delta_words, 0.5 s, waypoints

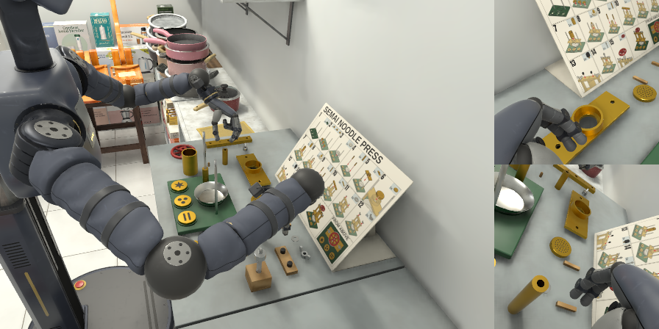R 118 635 662, 0 100 0, -4 0 100, 62, tips 15 8 125, 24 85 126, 6 85 126, -10 40 66, -21 39 60. L -55 619 1041, -4 88 -47, -100 0 9, 34, tips 15 -23 125, 23 -71 126, 6 -71 126, -10 -41 65, -21 -39 59. Base. Camera 726, 2 57 82, 100 -4 0

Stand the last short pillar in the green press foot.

R right 0 open 1t501500500i500500500m500500500l500500500 L right 1 down 56 near 1 tipaway 1 open 1t500500500i500500500m500500500r500500500l500501500 B500500500
